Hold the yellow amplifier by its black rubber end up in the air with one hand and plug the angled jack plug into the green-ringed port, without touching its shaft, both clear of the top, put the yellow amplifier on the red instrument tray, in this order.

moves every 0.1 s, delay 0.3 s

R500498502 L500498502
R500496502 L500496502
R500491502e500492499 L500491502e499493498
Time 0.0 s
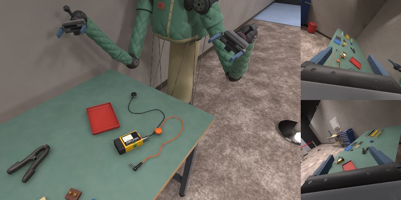C539 R402581478507507400401513494110e466671583 L575581431424507435438462568110e654673539

R500484502e501484499 L500484502e499485499
R500477502e500478499 L500476502e499478498
R500473502e498476497 L500472502e500476494
R500472502e498476497 L500472502e500476493
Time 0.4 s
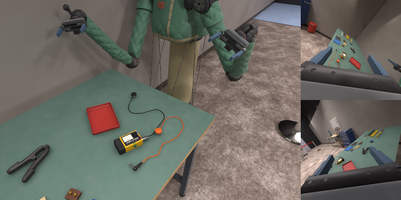C539 R402579478507507400401513494110e466670582 L575579431424507435438462568110e654672539

R500475501e499477497 L500475501e500478495
R500476501e500477498 L500476501e500478496
R500477502e500478499 L500477502e499478498
R500479502e501479500 L500479502e499480499
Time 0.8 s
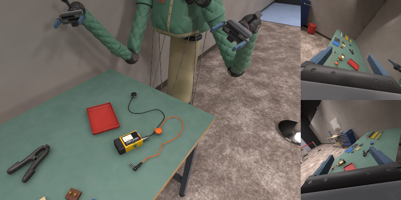C539 R402569478507507400401513494110e465660582 L575569431424507435438462568110e654663538

R500478502e500478499 L500477502e499479498
R500477502e500477499 L500476502e499478497
R500477502e500478499 L500477502e499478498
R500479502e501479500 L500479502e499479500
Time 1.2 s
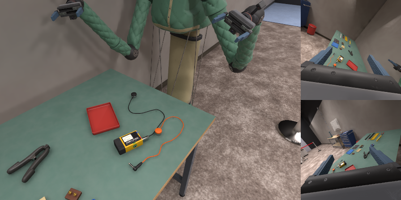C539 R402561478507507400401513494110e465651582 L575561431424507435438462568110e654654538

R500484502e503481502 L500484502e498481504
R500490502e503488501 L500490502e498488503
hold
hold
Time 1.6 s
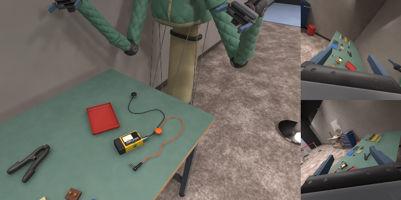C539 R402551478507507400401513494110e465642582 L575551431424507435438462568110e654645538

L500497501
hold
R500498502500500500482 L500498502500500500482
R504501501501499501500 L495501500500500499500
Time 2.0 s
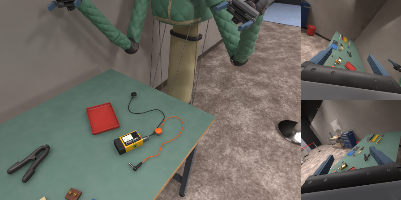C539 R402550478507507400401513494110e466639583 L575550431424507435438462568110e654642539

R510506500502498502500 L488507495500501497500
R519514497504496503500 L477516488501501494500
R527521493507494504500 L466524482502502492500
R533527491508492506500 L459529477502502491500
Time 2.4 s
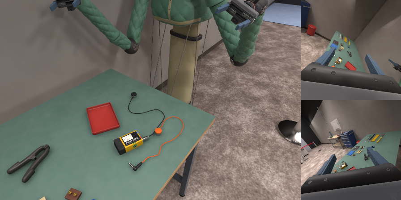C539 R403551478508508401401512494092e466639583 L573551430424508435437462568092e654642539

R535529491509492507500 L457532476502502490500
R537531492509491507500 L455533476503502489500
R538529492509490507500 L455534476503503489500
R538530492509490506500 L456534477503503489500
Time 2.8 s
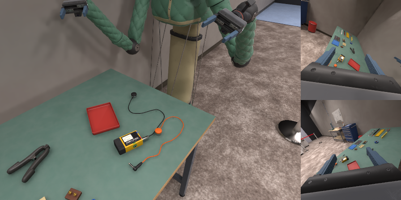C539 R415561474515519403401506486092e468642586 L559562421424518437435468569092e652640531

R538530493509490506500 L456534477502503489500
R537530493508490506500 L456533476502504489500
R537531492508490507500e497502506 L455534475503504489500
R536531492508490506500e497502505 L457534476503504489500
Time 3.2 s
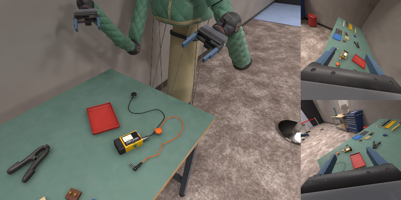C539 R431574470525533409404500473092e469645591 L540577410426532441434475570092e648637518

R536531493508490506500 L457534477503504489500
R536530493507489506500 L457534477502504489500
R536530493507489506500 L458534477502504489500
R536531493507489506500 L457536477503504489500
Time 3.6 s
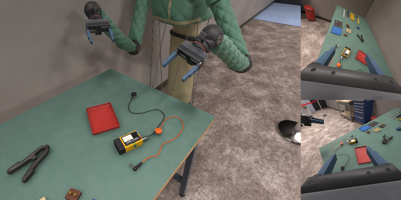C539 R447588466534546418409495459092e469647594 L521593399429546447435483574092e641633503

R536531493507490506500 L457536477503504489500
R534531493507490505500 L459535478503505490500
R535531493507490505500 L459536478503505490500e454492474
R535531493507489505500 L459538478503505489500e450493476
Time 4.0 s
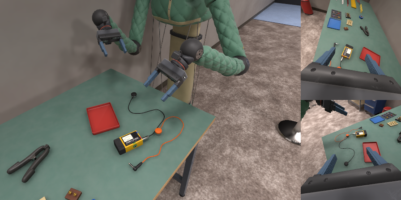C539 R462602462541558429417492445092e470647596 L503608389434559453437490577092e629629489

R534531494506489505500 L459539479503505489500
R532531494506490504500 L462539479503505490500
R530529494505491504500 L464538481503505491500
R525524496505492503500 L471535485503504492500
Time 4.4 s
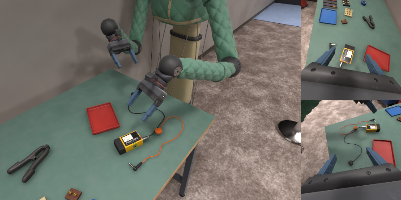C539 R476615458546568442427492432092e471647595 L486625379441571461442496581092e613626479

R520519497504494503500e498495491 L478531489503504493500
R515513499503495502500 L485524494502503495500
R508507500 L493515497501502497500
R505503501 L497508500
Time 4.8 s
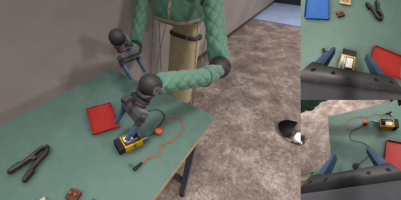C539 R488628455549574454436494423092e473646593 L472642370448579468447499585092e596622471

R502500501500499500500
L500498502
hold
hold
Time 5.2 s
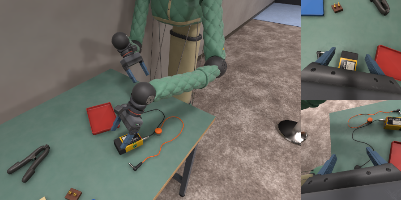C539 R492632455549576457439495421092e473646592 L469648369450582471449500586092e589620470

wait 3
R500498502
R500497502 L500496502
R500497503 L500495503e491500500
hold
R500498502
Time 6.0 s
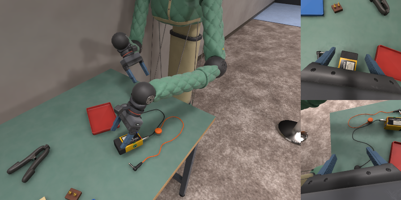C539 R491631455550576457440495420092e473646591 L469648369450582471449500586092e589620470

L501498501
hold
L499502501500500499492
L496516498
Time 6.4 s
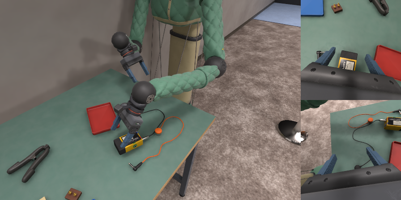C539 R491631455550576457440495420092e473646592 L469648369450582471449500586092e589621470

L493528496
L495531497
L498525500
L500515502
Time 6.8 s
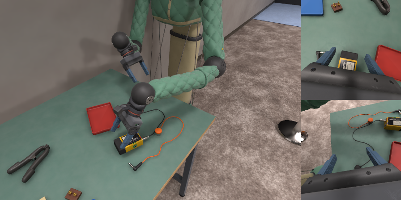C539 R492631455549576457440495420092e473646592 L468650369451582471449500586084e588621470

R501498502 L500504502
L501499501
L501499502500500500460
L500498501500500500460
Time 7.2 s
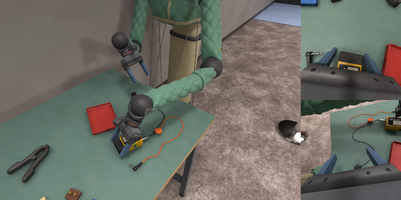C539 R491631455550576457440495420092e473646591 L467662367451582471449500586084e585622472

L500498501500500500460
L500497501500500500460e489500500
L500498502499499500490
L500498502499500500490
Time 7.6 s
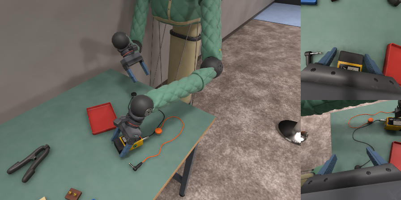C539 R492631455549576457440495420092e473646592 L467662368451582471449500586080e585623472

L500498501500500500490
hold
hold
hold
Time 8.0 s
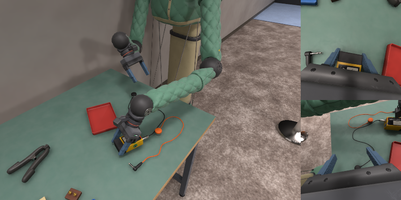C539 R492631455550576457440495420092e473646591 L467662368451582471449500586065e585623473

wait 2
L501489503
L503479508500501499500
R500498502 L508469519500506499500
L513464533500512500500
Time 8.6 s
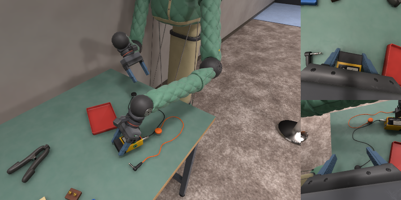C539 R492631455550576457440495420092e473646591 L467662368451582471449500586065e585623472

L517468545500516500500e531501503
L520475553500518500500e534502506
L521483556501519500500e535501507
L523487557501519500500e537500507
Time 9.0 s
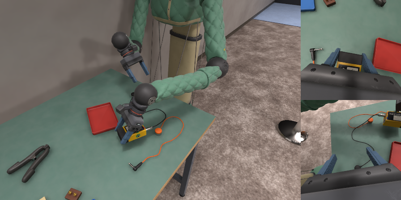C539 R492631455550576457440495420092e473646592 L471650377448582476459501591065e593622472

L522491557501519500500e535500508
L524494559501520499500e535498509
L524496560501520499500e534497510
L524499560501519500500e533497510
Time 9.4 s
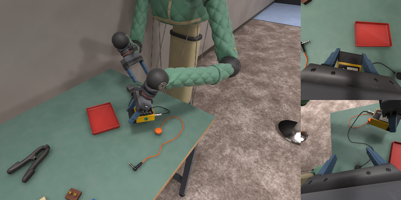C539 R492631455550576457440495420092e473646592 L479644397444582488480501598065e610623476

L524502559501519500500e532497510
L525505559500520500500e531495511
L523508556500519500500e527495511
L522512552501518499500e524496510
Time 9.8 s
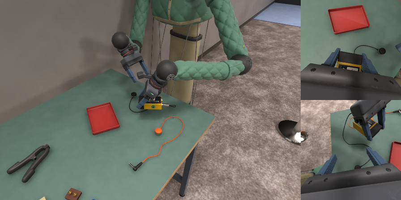C539 R492631455550576457440495420092e473646592 L490644424443582505510501599065e627622480

L518515543501515499500
L514517533501513500500
L508515521500509500500
L504511511500505499500
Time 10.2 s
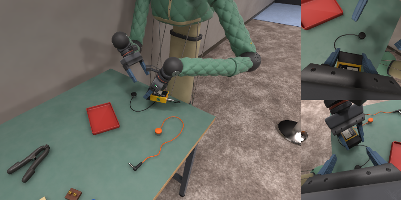C539 R492631455550576457440495420092e473646591 L499648445447582520536500593065e641620486

L501504504500502499500
L501500502
hold
hold
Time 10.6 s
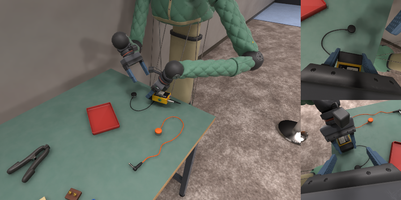C539 R492631455550576457440495420092e473646591 L502654452450582526546500589065e645620488

hold
hold
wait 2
L499499501
hold
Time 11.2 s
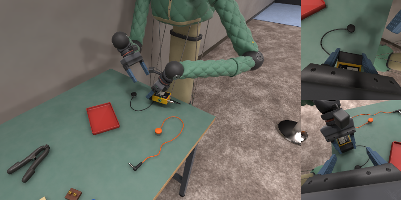C539 R492631455550576457440495420092e473646591 L502655452450582526546500589065e645620488

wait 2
L496503496499501500500
L492509491499502500500
L493512491
L496511494500501500500
